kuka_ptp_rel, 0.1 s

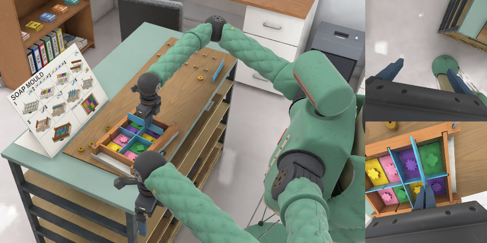R joints 98 31 -92 111 -85 89 -87, 685 -6 96, 2 0 -100, -22 -97 0, 2. L joints 24 116 -8 128 119 -88 31, 467 509 263, 0 0 -100, 0 -100 0, 110. Torso joints 514. Base. Camera 202 1159 1289, 20 -70 -68, -95 -32 5

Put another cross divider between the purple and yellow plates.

R: PTP_REL {A1 -0.23, A2 0.15, A3 0.04, A4 -0.06, A5 0.08, A6 -0.20, A7 -0.21}
R: GRIP(0.0)
